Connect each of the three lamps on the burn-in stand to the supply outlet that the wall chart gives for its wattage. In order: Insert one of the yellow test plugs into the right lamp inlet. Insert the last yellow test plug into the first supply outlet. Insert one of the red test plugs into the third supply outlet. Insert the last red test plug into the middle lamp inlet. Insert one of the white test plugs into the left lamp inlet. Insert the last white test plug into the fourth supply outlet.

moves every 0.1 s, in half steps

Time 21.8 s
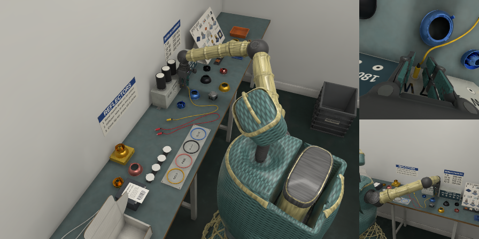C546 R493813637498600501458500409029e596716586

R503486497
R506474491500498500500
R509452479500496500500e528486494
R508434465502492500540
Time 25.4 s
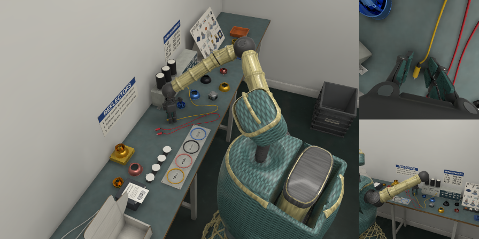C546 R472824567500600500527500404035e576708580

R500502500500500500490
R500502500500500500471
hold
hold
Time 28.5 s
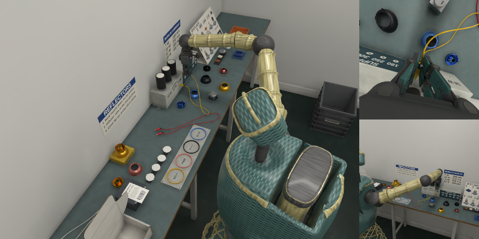C546 R502789640502600497462498408011e601708582

R562584560505506503500e539544517
R545582552506506501500e523542516
R531572544504504501500
R520558538504502501500
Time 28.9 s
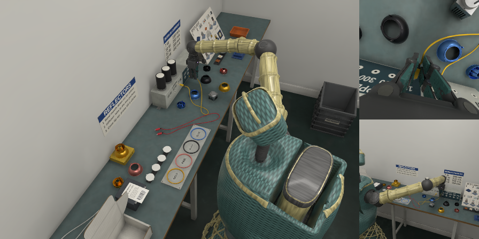C546 R511806651501600499459500409011e606717586

R510544529
R504528519
R502518511
R499506504
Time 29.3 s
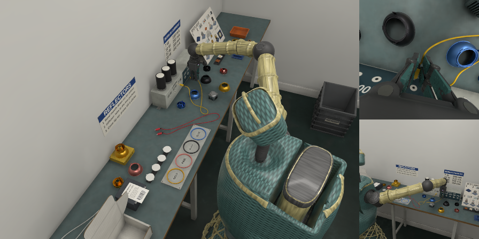C546 R512813655501600500458501409011e605720587

hold
hold
hold
R494498501
R485500501500502502500
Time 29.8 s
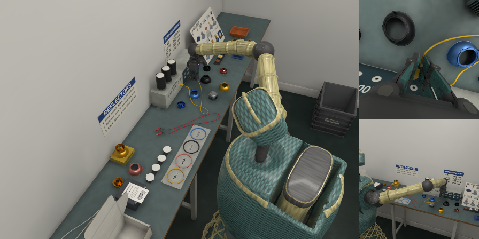C546 R511812655501600501458501409011e604720587

R477500501
R473502502
R477500503
R481498504
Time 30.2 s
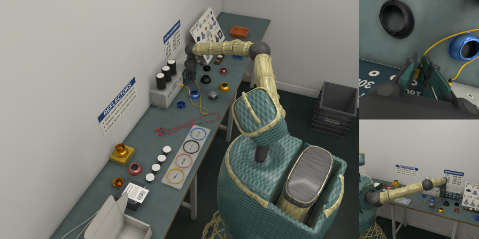C546 R506813656500600500457500409011e599720587

R485498505
R484498507
R484498507
R482498508e487510503
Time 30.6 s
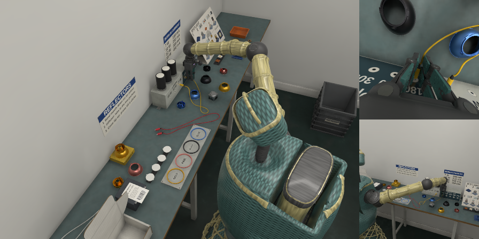C546 R504813657500600499458500409011e595721587

R484498509e493510503
R482498508e489506502
Re490500500
hold
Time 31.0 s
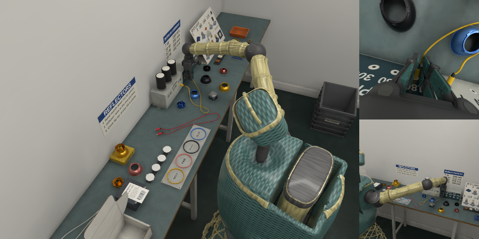C546 R503813657501600499458500409011e593722588

hold
R494498501
R498498500
R500498500
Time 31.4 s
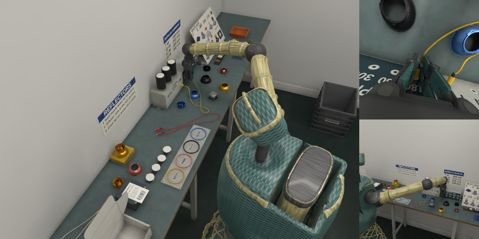C546 R503813657501600500458500409011e594722588

R500498500
hold
R498498500500500502519
hold
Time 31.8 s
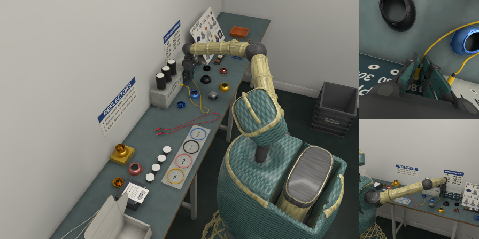C546 R502813657500600500458500409017e595722588

hold
hold
R500496498
R503486495
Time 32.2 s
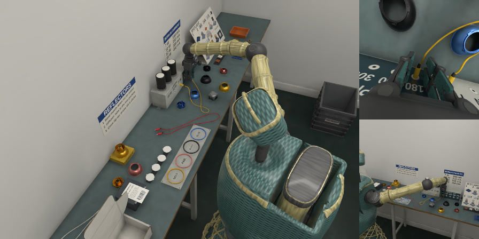C546 R503813658499600500458499409030e595722588

R505472489500498500540
R504450472500492500540
R501434451502486500540
R491426424502476500528e542462485
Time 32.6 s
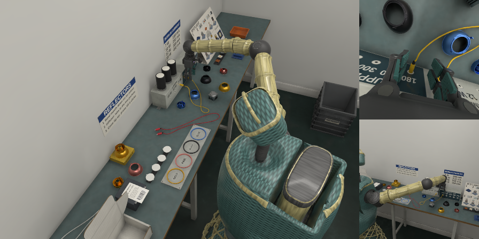C546 R503804652499600500463500407068e600716586

R479428403500468500500e539466484
R468438392500462502500e528466484
R461450386500460502500e518468486
R457456383500462500500e507472487
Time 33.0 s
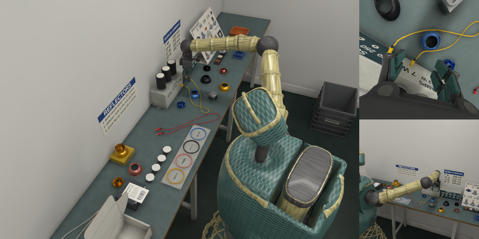C546 R498790630497600501488501401072e607709582

R453462382500464500500e496474489
R450470382500466500500e486474489
R448476381500470502500e476472488
R444490380498476500500e464474488
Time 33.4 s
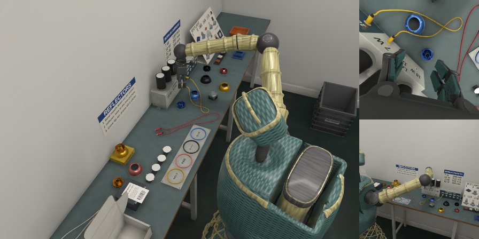C546 R488784605497600502513502401072e605703580

R439502383498480500500e449476488
R434516386498482500500e437478489
R434522388498486500500e429480490
R433528390499488498500e421486488
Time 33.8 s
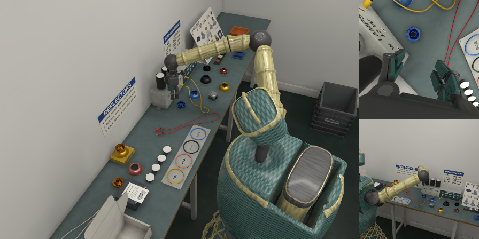C546 R476785584497600501524502403072e592698577

R433536392499488498500e415490486
R433542398498488500500e413494484
R440546406498490500500e415498484
R449546418498490500500e423506486
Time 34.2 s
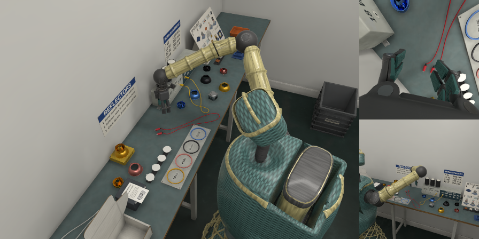C546 R461794559499600501533501406072e573696573

R458548435498492500500e435510489
R470546454e448514492
R480540471498498500500
R491530484
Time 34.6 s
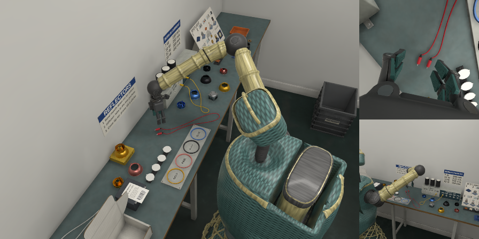C546 R454804549500600500537500407072e561698571

R496522493500498502500
R499510498
hold
hold
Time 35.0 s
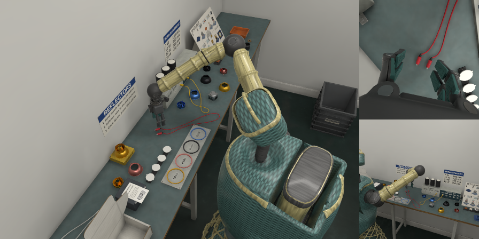C546 R454807548499600500538500407072e560699571

R500508498500506500460
R503520497500514498460
R505538495500524498460
R506550493500532500474e484510500
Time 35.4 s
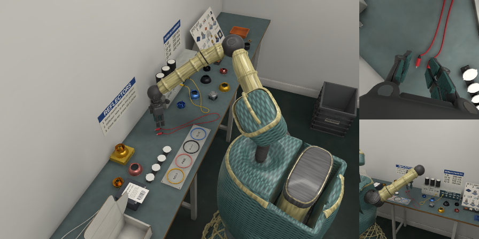C546 R454810547500600500531500405043e558699571

R506548493500528500500
R503542497500518500500
R500534498500508500500
R500528498
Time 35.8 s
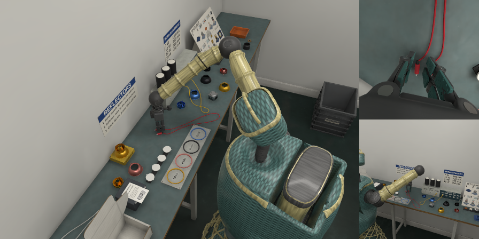C546 R455820547500600500514500401030e554701571

R500520500
R500512500
hold
R500502498500500500490
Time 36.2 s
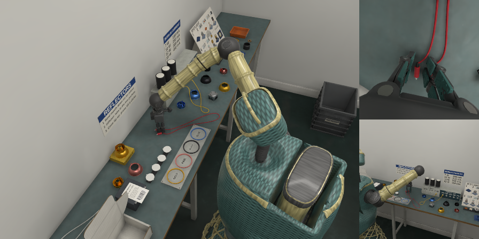C546 R455824547500600500514500401030e553702571

R500502498500500500470
hold
hold
hold
hold
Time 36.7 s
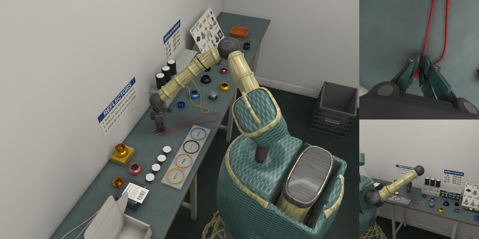C546 R455824546500600500514500401011e553702571

R500488500e507500504
R499468504e514492501
R502438511502504500500e526474496
R504412517504506501500e537460490
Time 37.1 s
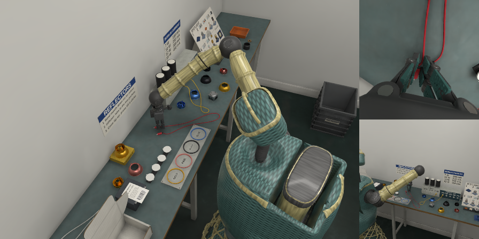C546 R455819547500600500514500401011e556700571

R506390528505510503500e550452487
R507380541507512504500e555450486
R510378554507514504500e557452486
R510380562509514504500e557456486
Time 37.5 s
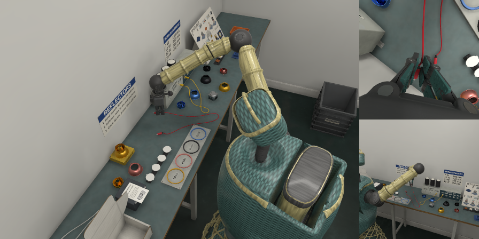C546 R457792556497600505504505400011e568689568

R515388569509516504500e556464488
R517394578509516504500e554470490
R521402587507514504500e551480493
R523412596507514504500e548488497
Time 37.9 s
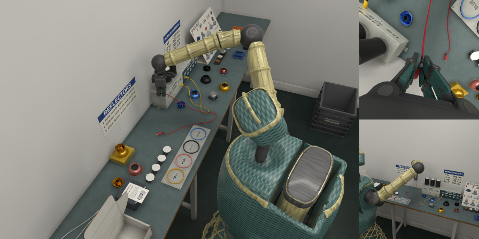C546 R460772570494599511494510401011e580683566

R527426605507514506500e545494502
R531436612507512504500e540500505
R536448617505512503500e537508511
R540460620503512503500e534516514
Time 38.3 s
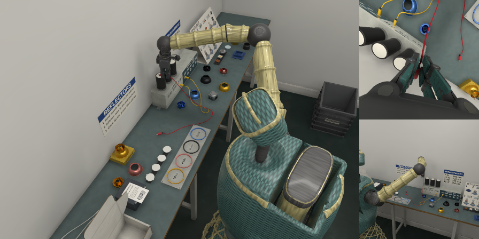C546 R467755596492599515483514402011e589684568

R546476621503510503500e531520517
R552490621502510500500e530526519
R559502616502510500500e530530521
R566514614500510500500e532532520
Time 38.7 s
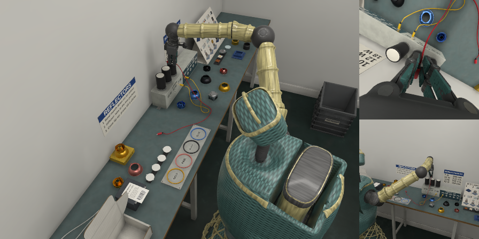C546 R479752622492598516475514404011e596689572

R569528608498508500500e532536522
R573540603496508499500e529540523
R575552593496508499500e529542523
R576562588497510497500e528546523
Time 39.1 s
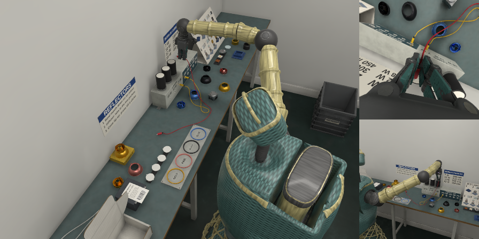C546 R494760645493599513470510405011e602698577

R574572579495510497500
R572582572493508496500
R568592563491508496500
R565598558491508496500e507556524
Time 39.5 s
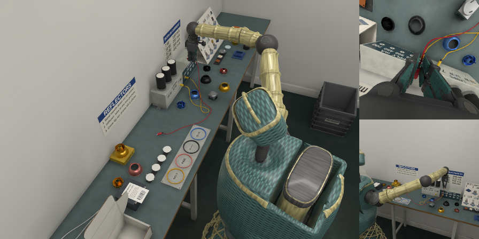C546 R510777661496600508464506407011e606708582

R558602552493508496500e500558525
R550602549493506496500e493554521
R538594540495504497500e483548521
R525582535497504497500e480542516
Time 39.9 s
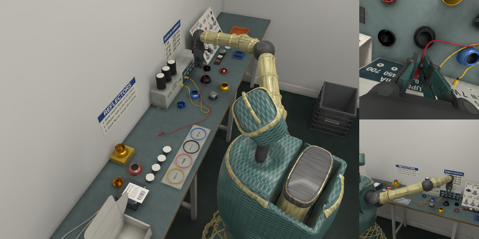C546 R521800672499600501459501409011e604720587

R512566527499502498500e474534513
R505550522499502498500e475532511
R501532515
R500518508
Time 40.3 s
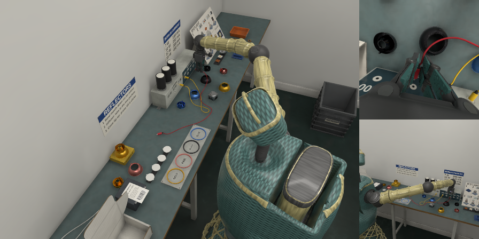C546 R522812677500600499458500409011e599727589

R500506502
hold
R499498498
hold
hold
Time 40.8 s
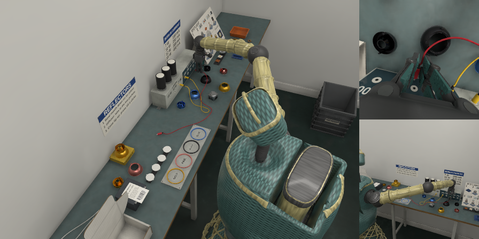C546 R522813678500600500458500409011e598728589

R494500499501500502500
R486500499
R478500499501500502500
R471500501503500503500
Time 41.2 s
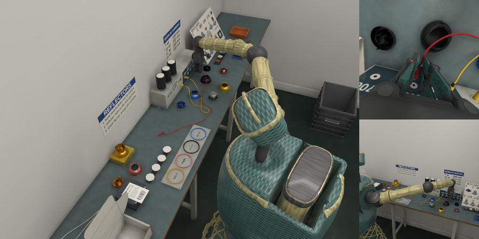C546 R519813678499600501458500409011e597728589

R475500502
R481498504501500502500
R485498505
R484498507
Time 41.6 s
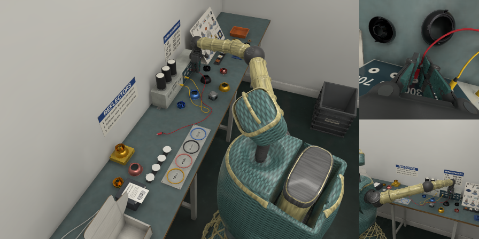C546 R515813679497600502458500409011e593728589

R484498507
R480498508
R482500506
R485500505
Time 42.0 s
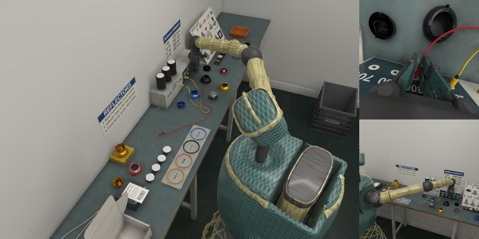C546 R513813680498600501458500409011e590729589

R487500503
hold
hold
R494500501
R498500500
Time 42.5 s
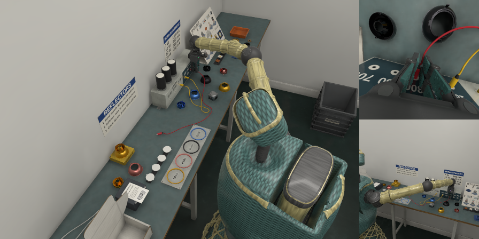C546 R513813680498600501458500409011e589729589

R499500498
R500500500
hold
R496500499500498500518
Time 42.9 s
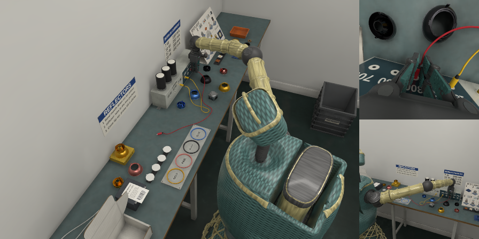C546 R513813680497600501458500409011e590729590

hold
R499500498500500500500
hold
R502494499
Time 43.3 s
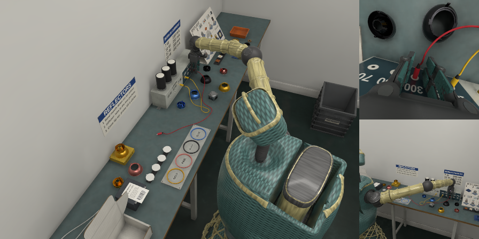C546 R513813680498600501458500409029e590729589

R503484497
R505470489500498500540
R505448470500494500540e534472494
R502430449500488500540e550460489
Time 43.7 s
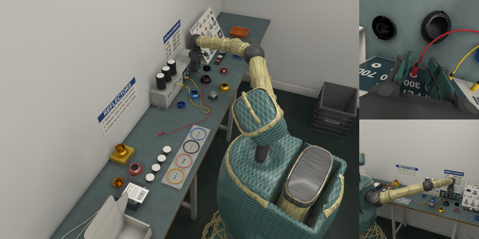C546 R514807677497600501460500408050e594725589

R489424422500480500500e555450484
R478426400498472500500e552448481
R466436389499468498500e543456481
R461446384499468498500e533462483
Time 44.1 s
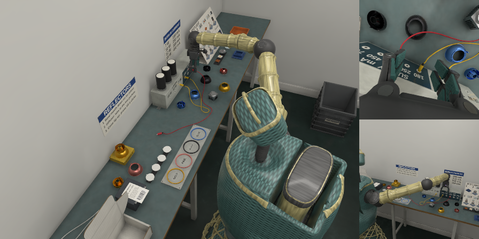C546 R511794661497600501475500403071e605715585

R456456381496468499500e522468485
R452462380496468499500e511470486
R448470381498470500500e501472488
R446476381498472500500e493472488
